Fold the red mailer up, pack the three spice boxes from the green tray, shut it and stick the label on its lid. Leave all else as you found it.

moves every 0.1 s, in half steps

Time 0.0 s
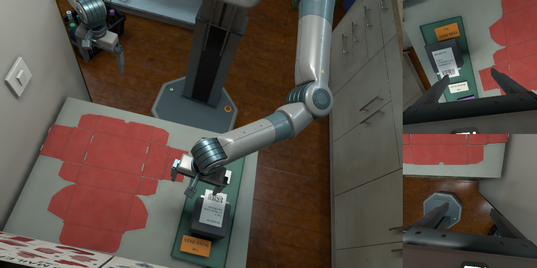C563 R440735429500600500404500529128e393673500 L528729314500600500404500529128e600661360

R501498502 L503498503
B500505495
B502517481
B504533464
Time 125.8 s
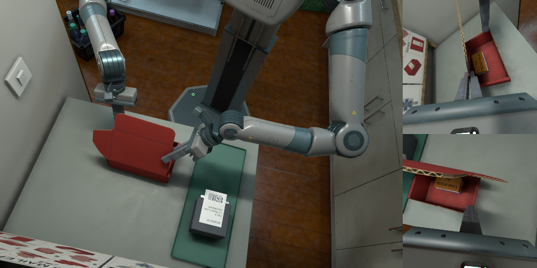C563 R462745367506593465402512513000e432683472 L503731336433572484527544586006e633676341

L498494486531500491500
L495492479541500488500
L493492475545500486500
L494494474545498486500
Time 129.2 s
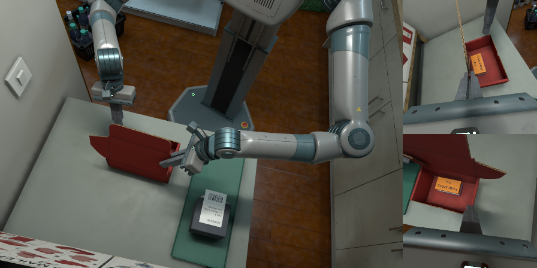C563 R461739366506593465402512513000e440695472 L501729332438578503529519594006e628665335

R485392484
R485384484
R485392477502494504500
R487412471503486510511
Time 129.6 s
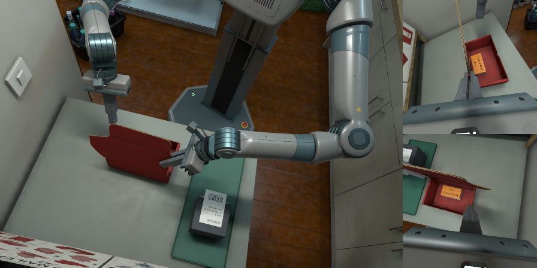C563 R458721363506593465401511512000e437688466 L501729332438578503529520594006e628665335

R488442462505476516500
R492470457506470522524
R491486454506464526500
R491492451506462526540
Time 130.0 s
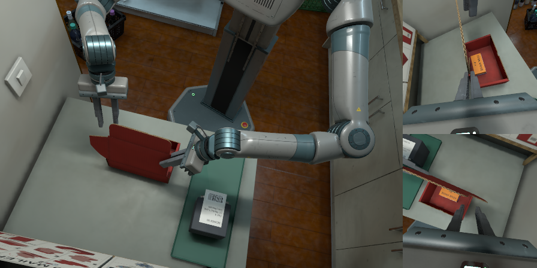C563 R456716355500595469400498494048e436681455 L501729332438578503529520594006e628665335

R491494451504462528540
R490494453504464525517
R495496466503474520500
hold
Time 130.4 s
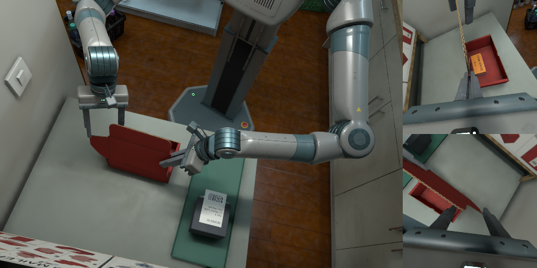C563 R455715348493595471404486476080e437675447 L501729332438578503529520594006e628665335

hold
hold
hold
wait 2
R500518493498500499500
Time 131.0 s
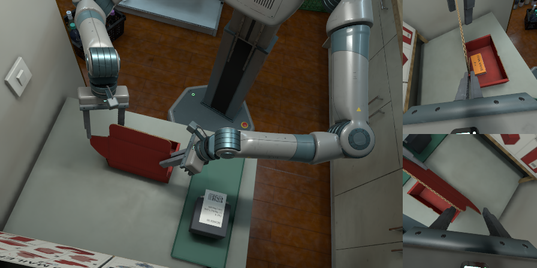C563 R455715347492595470404485475080e437675446 L501729332438578503529520594006e628665335

R496538485497500500500
R495554479496502499500
R495554479496506499497
R497540490495518496500
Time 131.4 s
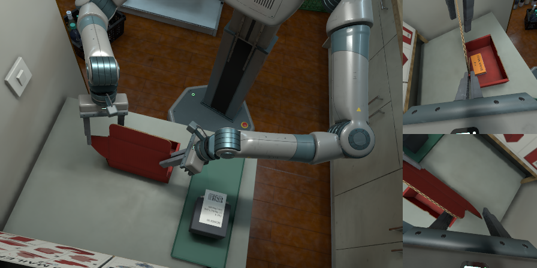C563 R454723344493595469404485476078e439678446 L501729332438578503529520594006e628665335

R500524500496528492490
R501512508495536489500
R503506512495540486490
R503504512495542486500
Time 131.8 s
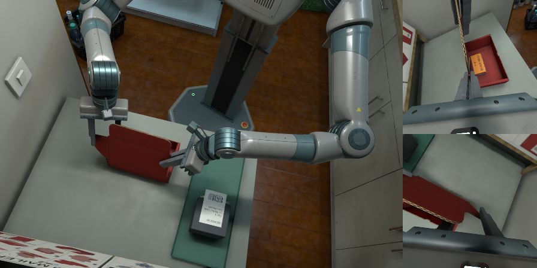C563 R454726345492594468401490494058e441682447 L501729332438578503529520594006e628665335

R503504512496542485492
R503504512496542485500
R502502511498540486500
R501502508497528490500
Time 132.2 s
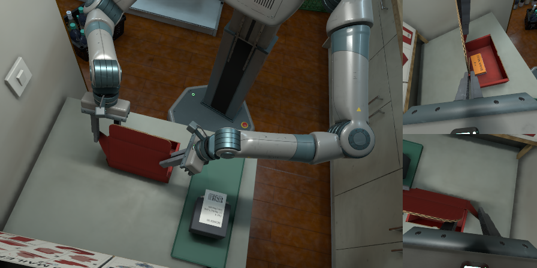C563 R455727346492594468402498518051e443686449 L501729332438578503529520594006e628665335

R501500506498516496500
hold
hold
hold
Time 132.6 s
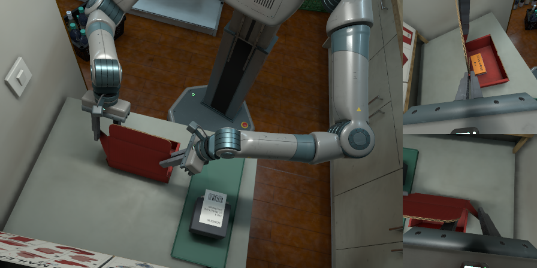C563 R454727347492594468403500524051e444687449 L501729332438578503529520594006e628665335

R506500505501514496500
R511500505500526490490
R515500506499532487500
R518498503498530489479
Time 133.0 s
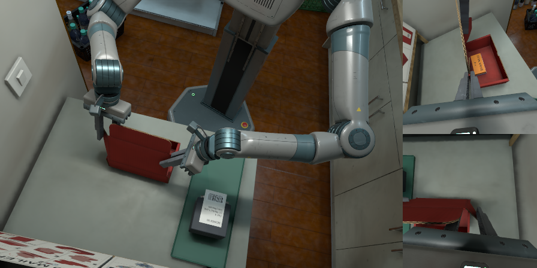C563 R455727348492595469406504535041e445688449 L501729332438578503529520594006e628665335

R520498500499526492500
R520498497499522492480
R518498496497518493500
R512498497499516494497
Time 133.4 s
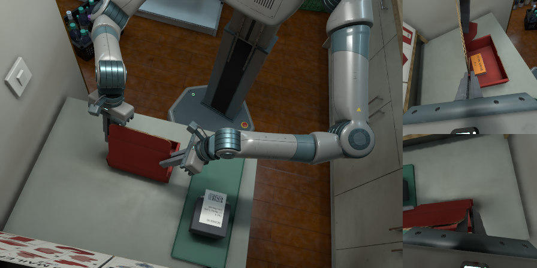C563 R458727347493595469413509548008e448690447 L501729332438578503529520594006e628665335

R510498497500512497500
hold
R503498500498502499503
R503498500498500499500
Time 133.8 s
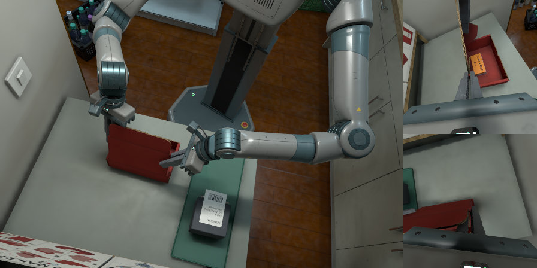C563 R459727347492595470415509552008e449691446 L501729332438578503529519594006e628665335

hold
hold
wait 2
R503504510486500502500 L505506511487500501500
R507508517474500506500 L505510516475500504500
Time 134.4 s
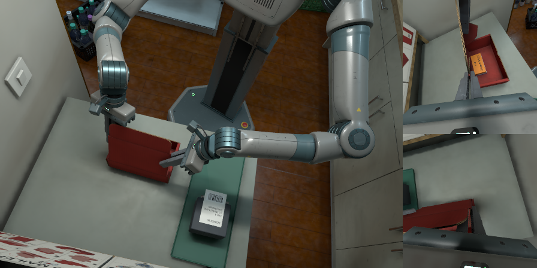C563 R459728347492594467415511551008e449691447 L502729332437578501529523593006e628665335

R507514527464500509500 L507512525465500507500
R509516529461500509500 L507514527463500507500
R508518526461500509500 L507516525461500509500
R508518523461500509500 L505518524461500509500e511550525
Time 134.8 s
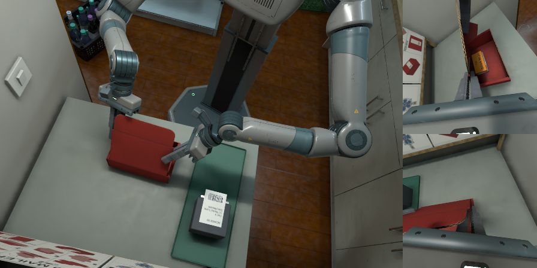C563 R460731351486584447414517549008e448700463 L503730336433573483527544585006e632671338

R508520520460498511500 L505518521461500509500
R508520520460498511500 L505520521463500510500
R508522520460500511500 L505520521463500510500
R506522519463500507500 L503520520464500509500
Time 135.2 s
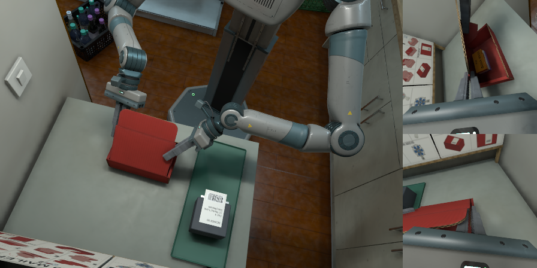C563 R461734354483571432413521544008e451707480 L503733339430564470524562575006e634681343

R507514515474500506500 L502514514475500507500
R503504512485498504518 L500510507488500503500
R504484525 L499504504497500500500
R503466544498500499500e478486534 L499502502
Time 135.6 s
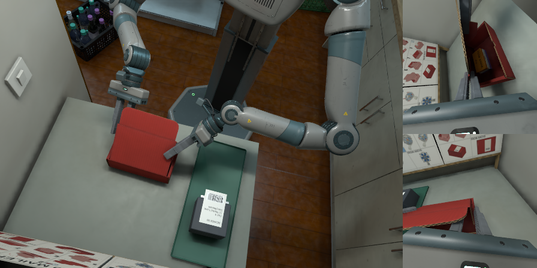C563 R462734358481562424412524541026e454711489 L504734340428558463522570567006e635687347

R498456558500502497500
R490452562502506494500
R469454549505512486500
R452456532506520477500
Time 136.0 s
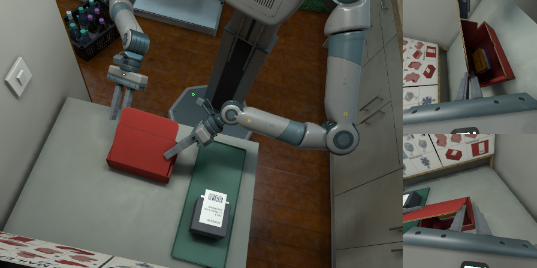C563 R460728366481563425414527544026e449707495 L504734340428558463522570567006e635687347

R452456505510526470500
R469454482509530467490
R487450463510530465500
R500448456510530465491
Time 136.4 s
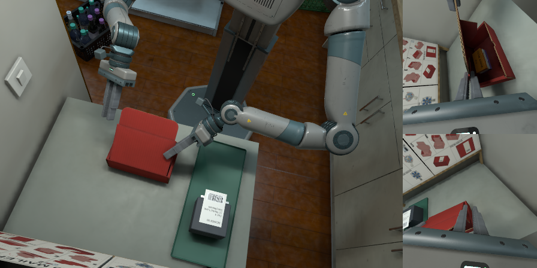C563 R454719364482571432431540560005e447705488 L504734340428558463522570567006e635687347

R517454460510530465500
R532464469510530465495
R550478482510530465500
R563488491510530465500e543512427
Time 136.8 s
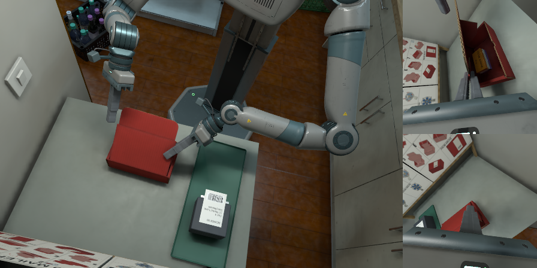C563 R459714359486578439451548573000e452706472 L504734340428558463522570567006e635687347

R572492496510530465500
R576496498510530465500
R577496499510530465500
R576496498509530467500
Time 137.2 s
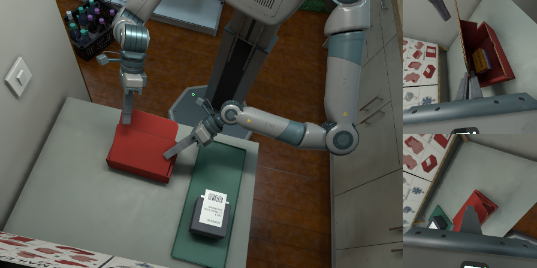C563 R470713358491583445472551581000e460709461 L504734340428558463522570567006e635687347

R576494498509530467500
R577494496510530465500e549506446
R578494498510530465500e534498453
R577494496510530465500e521492458
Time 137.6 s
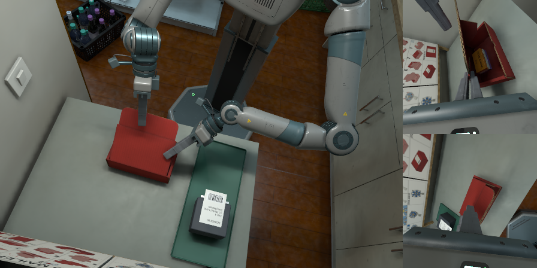C563 R484713357500587451500549587000e469711452 L504734340428558463522570568006e635687347

R576494498510530465500e520492462
R573494498509528467500e519492467
R553494499508520476500e514494478
hold
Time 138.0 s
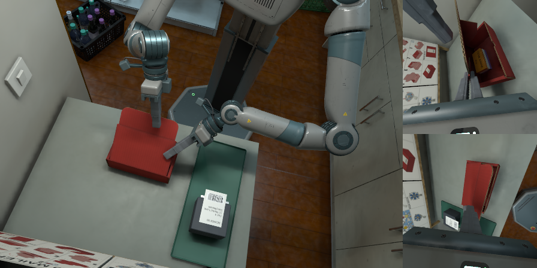C563 R495712357508589455521542588000e473709447 L504734340428558463522570568006e635687347

hold
hold
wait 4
R498500503
hold
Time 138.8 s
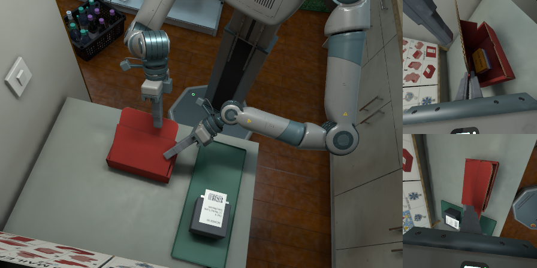C563 R495712357509589456522542588000e473709446 L504734340428558463522570568006e635687347

hold
hold
R504512515e483502520
R507528527500498500500e467502538
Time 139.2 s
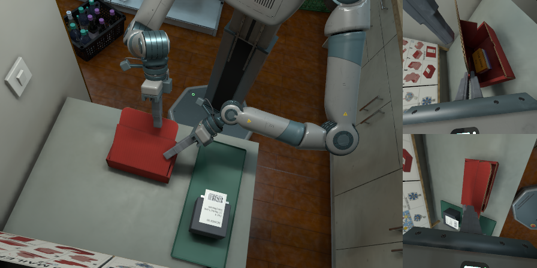C563 R496713358508589456522542588000e472709447 L504734340428558463522570568006e635687347

R509544536e456504554
R508550533498498499500e456504557
R506556529497498500500e471510558
R506560526496500502500e488518558
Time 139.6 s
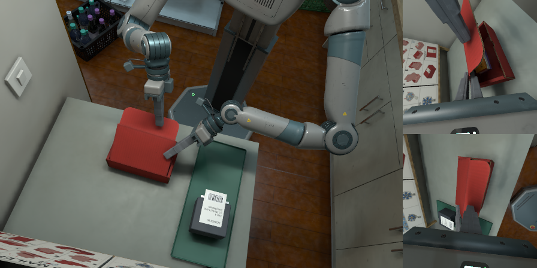C563 R497721362509588454521543588000e466710456 L504735341428558462522571567006e635687348

R503564520496500502500
R502566514493500503500
R500566503493500503500
R497564493490500503500
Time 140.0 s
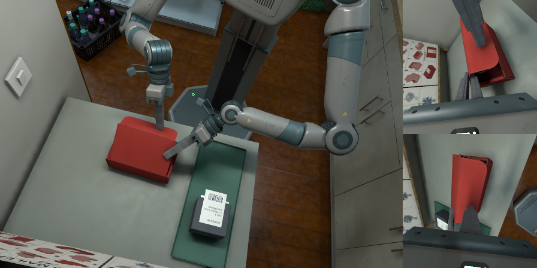C563 R497730364507586450520548585000e466714465 L504735341427557462522571566006e635687348

R495556476490500503500
R490548466490500503500
R492532470493500503500
hold
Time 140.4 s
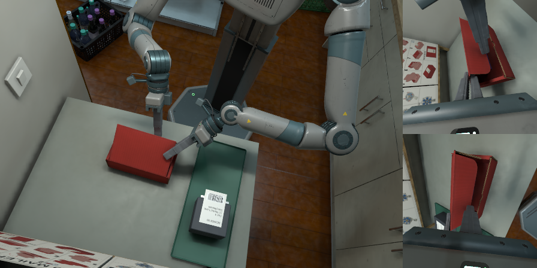C563 R496737360506584446519552583000e468716469 L504735340428558462522571567006e635687348

hold
R500502497
hold
hold
R500510500500502500500 L503506507492500501500
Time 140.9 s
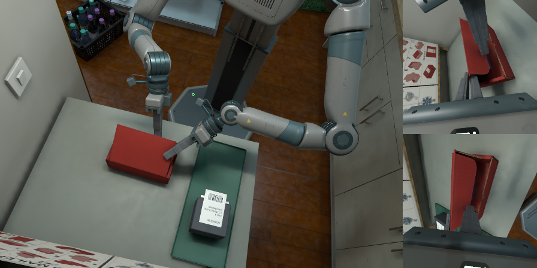C563 R496738359506584445519553583000e469717469 L504734340428558462522571567006e635687348

R500520503 L503512510480500503500
R502528504500504500500 L505518514472500504500
R503530507 L504518515471500506500
R503526510e502506514 L504520515471500506500
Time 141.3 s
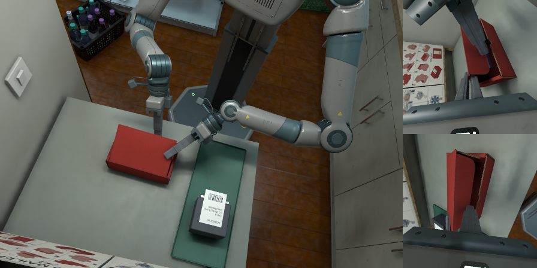C563 R496742359505584446521552583000e470718471 L504737341426548453519582555006e636694353

R503522512 L502520514471500506500
R503512512 L502522514471502506500
R505504514 L502522514471502506500
L503518512480502503500
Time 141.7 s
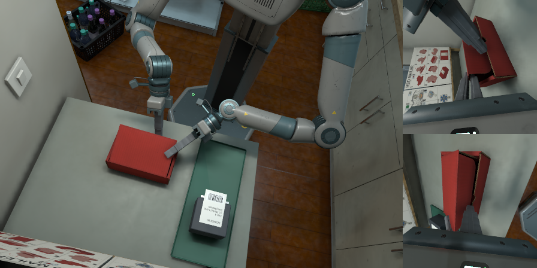C563 R497745361505584446521552583000e470719474 L504739342424537446515590541006e637701360

L503514510
R500496503
hold
hold
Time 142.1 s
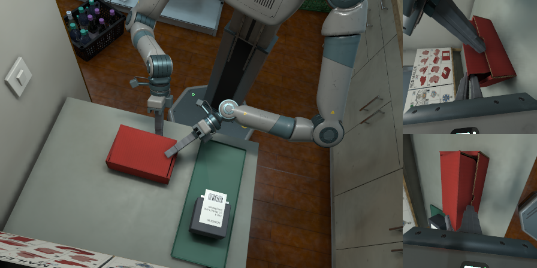C563 R497745362505584446521552583000e470719474 L504740343424534445514592537006e637703362

hold
hold
R502490528
R500480554
R487464555
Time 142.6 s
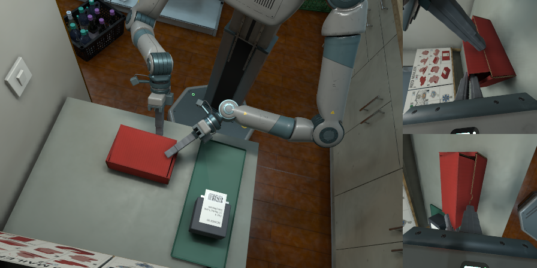C563 R497744365505584446521552582000e470719477 L504740343424534445514592537006e637703362

R470450535 L501504506501500498500
R450432498e455468477 Le495494494
R437422471e448456450
R441428459507500500500
